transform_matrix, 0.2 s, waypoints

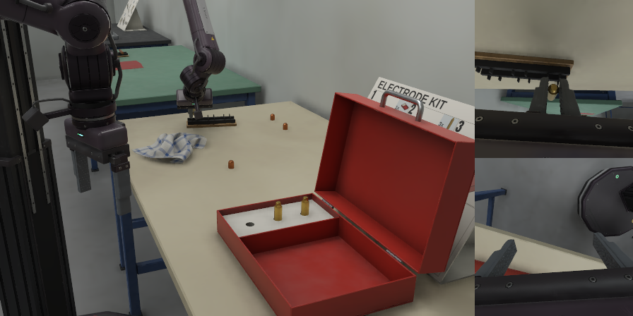R 336 -335 993, 0 0 -100, -87 50 0, 110. L 165 545 873, -26 66 -71, -93 -37 0, 15. Base. Camera 747 -990 1333, -26 90 -35, 96 27 -1
right matrix: -0.497 -0.868 0.001 0.336 -0.868 0.497 0.000 -0.335 -0.001 0.000 -1.000 0.993; gripper: 0.110
left matrix: 0.263 -0.930 -0.257 0.165 -0.659 -0.368 0.656 0.545 -0.705 -0.003 -0.710 0.873; gripper: 0.015
base: 0.000 0.000 0.000

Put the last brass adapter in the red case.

right matrix: -0.497 -0.868 0.001 0.336 -0.868 0.497 0.000 -0.335 -0.001 -0.001 -1.000 0.993
left matrix: 0.286 -0.927 -0.245 0.179 -0.676 -0.376 0.634 0.521 -0.679 -0.015 -0.734 0.896; gripper: 0.000
